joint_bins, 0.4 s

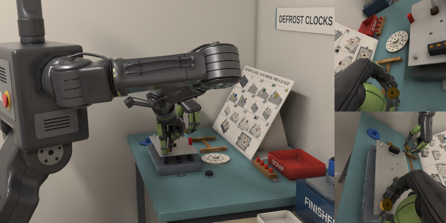R joints 98 37 -117 127 -135 48 -113, 397 -43 81, 1 0 -100, 74 68 1, 22, tips 15 24 125, 24 62 126, 6 59 126, -10 40 66, -22 39 59. L joints 66 18 -46 43 83 -80 -69, 618 138 60, 0 -1 -100, -15 99 -1, 17, tips 15 -29 124, 23 -61 126, 6 -61 125, -10 -42 56, -22 -42 51. Torso joints 440. Base. Camera -305 -1091 514, 54 80 -24, 82 -57 -3

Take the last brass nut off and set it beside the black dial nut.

128 128 128 128 127 127 126 5 129 143 124 127 119 125 128 125 125 128 128 125 129 128 126 121 119 129 106 126 140 108 5 128 128 128 128 128 128 128 128 128 128 128 128 128 128 128 128 128 128 128
